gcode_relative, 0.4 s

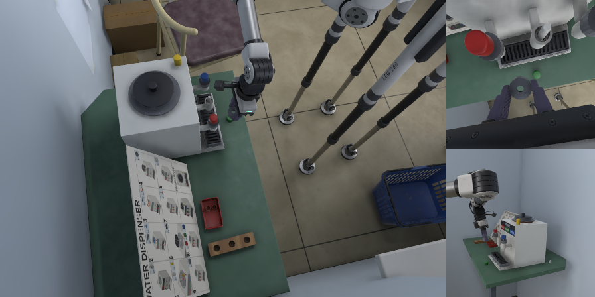R 641 115 154, 21 -3 -98, -10 -99 1, 36. Base. Camera 868 558 1121, -15 -32 -94, -95 30 5

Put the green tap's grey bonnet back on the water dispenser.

G91 G1 X39.9 Y-36.3 Z62.9 A0.2 B0.3 C0.1 S26.8
